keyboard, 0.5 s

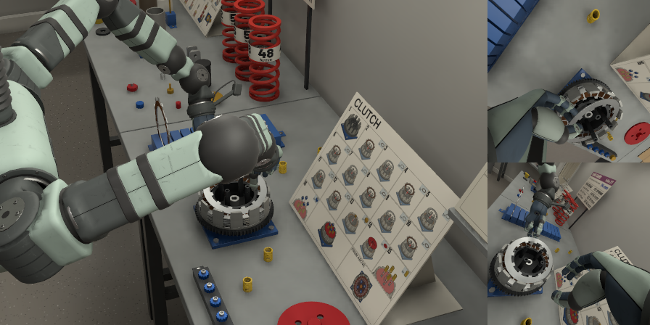R 21 862 1190, -9 98 17, 35 -13 93, 30, tips 13 18 104, 20 60 105, 5 61 105, -8 34 56. L -55 937 1355, 36 23 -90, 13 -97 -20, 13, tips 12 -27 104, 20 -52 105, 5 -53 104, -8 -34 55. Base. Camera 1054, -1 57 82, 100 1 0

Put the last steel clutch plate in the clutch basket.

L> a13 r11 w30 i2 e2 l1 middle 0 8 -1
